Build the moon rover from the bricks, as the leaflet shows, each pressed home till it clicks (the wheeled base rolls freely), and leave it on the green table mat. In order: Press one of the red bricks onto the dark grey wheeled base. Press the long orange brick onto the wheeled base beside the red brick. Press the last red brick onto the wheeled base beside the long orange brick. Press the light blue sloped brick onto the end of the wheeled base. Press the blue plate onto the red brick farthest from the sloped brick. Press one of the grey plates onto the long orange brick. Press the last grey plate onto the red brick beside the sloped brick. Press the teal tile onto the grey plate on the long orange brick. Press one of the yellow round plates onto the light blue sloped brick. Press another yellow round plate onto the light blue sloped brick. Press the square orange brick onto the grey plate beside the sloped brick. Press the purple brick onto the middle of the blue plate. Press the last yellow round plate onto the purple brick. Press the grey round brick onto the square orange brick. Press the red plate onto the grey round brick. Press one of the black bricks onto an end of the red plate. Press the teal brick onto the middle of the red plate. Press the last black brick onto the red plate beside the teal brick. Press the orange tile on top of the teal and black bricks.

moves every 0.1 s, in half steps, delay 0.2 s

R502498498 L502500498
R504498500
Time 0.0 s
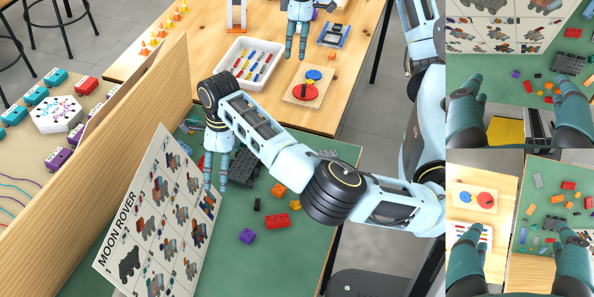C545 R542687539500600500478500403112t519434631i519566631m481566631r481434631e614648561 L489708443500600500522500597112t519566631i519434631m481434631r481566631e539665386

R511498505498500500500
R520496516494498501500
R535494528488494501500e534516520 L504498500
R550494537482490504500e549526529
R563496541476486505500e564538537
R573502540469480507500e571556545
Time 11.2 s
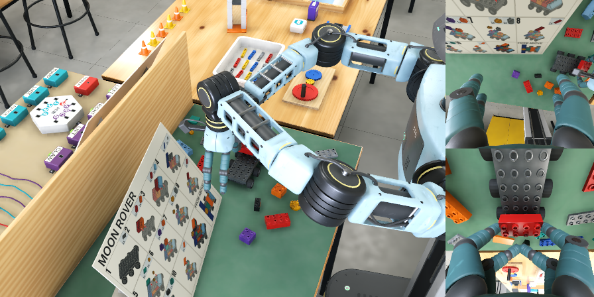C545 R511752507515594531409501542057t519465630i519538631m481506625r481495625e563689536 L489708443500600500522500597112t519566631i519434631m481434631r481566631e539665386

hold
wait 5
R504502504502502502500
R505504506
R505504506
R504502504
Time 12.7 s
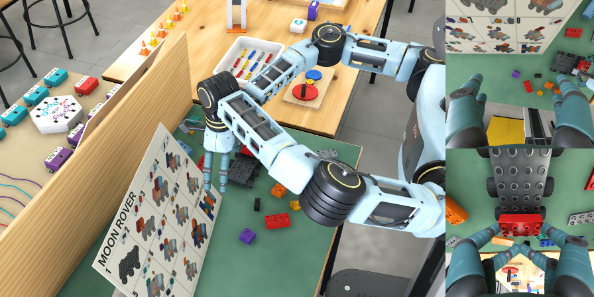C545 R511753508514594532410499543057t519465630i519538631m481506625r481495625e564689537 L489708443500600500522500597112t519566631i519434631m481434631r481566631e539665386

R504510502
R504512502
R504516502
R502520504
R502522504502500500500
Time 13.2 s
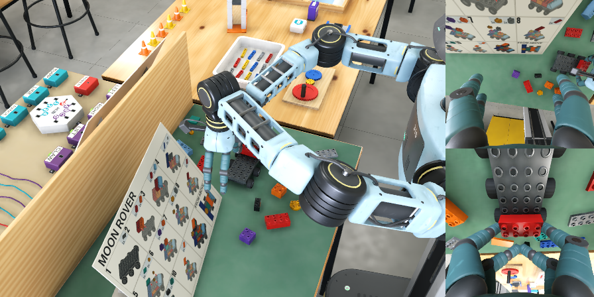C545 R511754508514594532409499542056t518466630i519538631m481506625r481495625e564689537 L489708443500600500522500597112t519566631i519434631m481434631r481566631e539665386

R502520504502500502500
R504516504504500504500
R504516504
hold
R500506504500500498500
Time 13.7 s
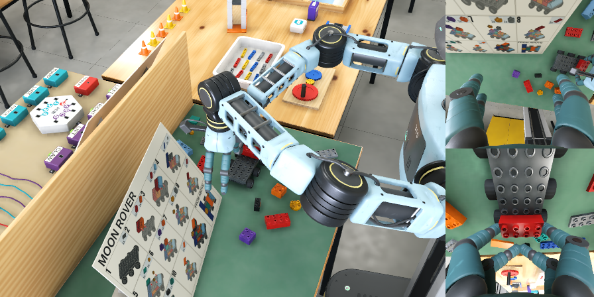C545 R511755508512594532409497542056t518466630i519539631m481506625r481495625e564690537 L489708442500600500522500597112t519566631i519434631m481434631r481566631e539665386

R500498502499500494500
R500498502
hold
hold
R502500502
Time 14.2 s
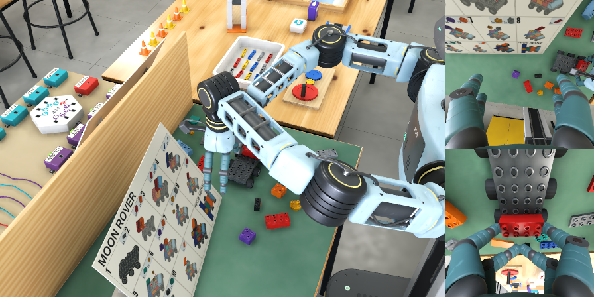C545 R511755508514594532409499542057t518466630i519539631m481506625r481495625e564690537 L489708443500600500522500597112t519566631i519434631m481434631r481566631e539665386

hold
hold
hold
hold
Rt500516497i500474495m500492496r500508496
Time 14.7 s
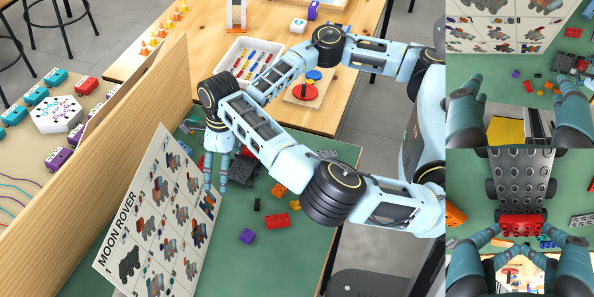C545 R511755508514594532409499542057t518466630i519539631m481506625r481495625e564690536 L489708443500600500522500597112t519566631i519434631m481434631r481566631e539665386

R502498500t500501500i500498500m500499500r500501500
Rt500498500i500502500m500502500r500498500
R504494500t500497500i500504500m500504500r500496500
R506476499500502500500t500492500i500509500m500515502r500485502
R512456497500508500500t500479500i500522500m500537506r500462506
R534450484500532500500t500482501i500517500m500538506r500461506
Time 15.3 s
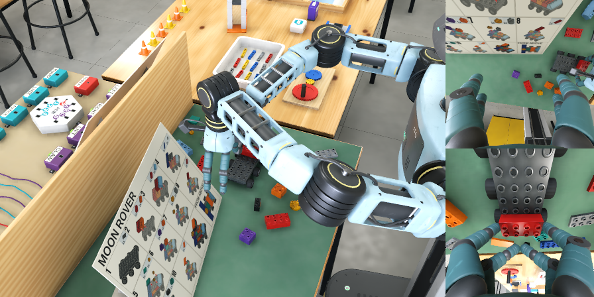C545 R511754508514594532409499542066t518462630i519544631m481511626r481490626e564689537 L489708443500600500522500597112t519566631i519434631m481434631r481566631e539665386

R559458469498558500500t500492500i500508500m500530503r500470503
R580472457498578500500t500501500i500497500m500516500r500484500
R587484452498588498500i500493500m500508499r500492499
R591492450500592498500
R591494448500592498500
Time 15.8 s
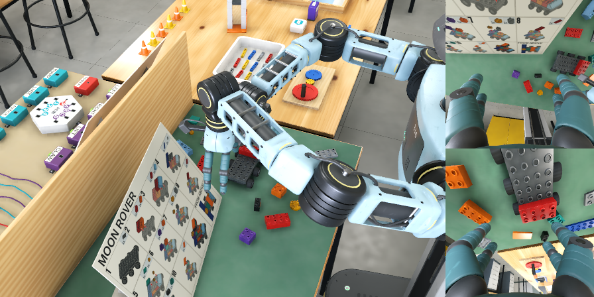C545 R523746502524594524432499573092t518447631i519555631m481550632r481451631e566687540 L489708443500600500522500597112t519566631i519434631m481434631r481566631e539665386

R591496446498592498500e520500536
R587500448498590498500r500499500
R572520456498576498500
R553542468498556498500
R530556481498532496500
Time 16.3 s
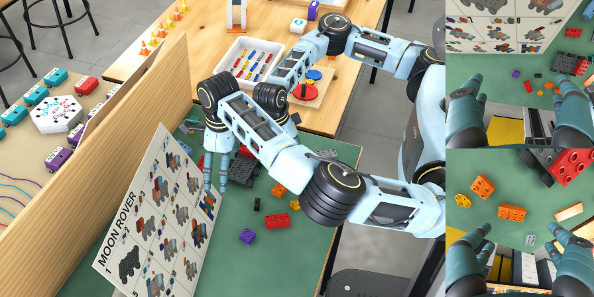C545 R540746491533594504489499599088t518448631i519552631m481552631r481448631e570687548 L489708443500600500522500597112t519566631i519434631m481434631r481566631e539665386

R515554492
R506536497
hold
hold
R504500500500500502500
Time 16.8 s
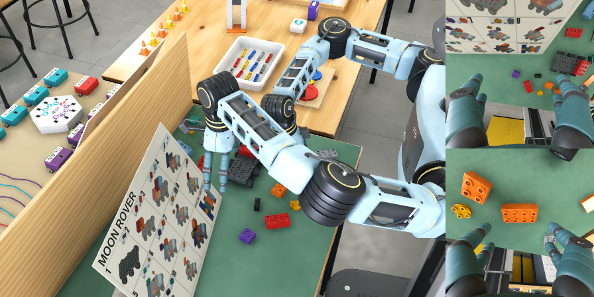C545 R544755488535594499503500600088t518448631i519552631m481552631r481448631e570691549 L489708443500600500522500597112t519566631i519434631m481434631r481566631e539665386

hold
hold
hold
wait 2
R500514500t500506500i500496500m500495500r500506500
R500530500500502500500
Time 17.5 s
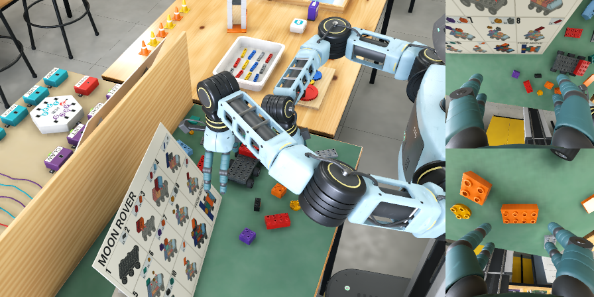C545 R544755488534594499503500600088t518448631i519552631m481552631r481448631e570692550 L489708443500600500522500597112t519566631i519434631m481434631r481566631e539665386

R500540502t500506500i500496500m500495500
R502536502t500501500i500499500m500499500r500502500
R502524502t500506500i500492500m500491500r500509500
Rt500501500i500497500m500499500r500501500
hold
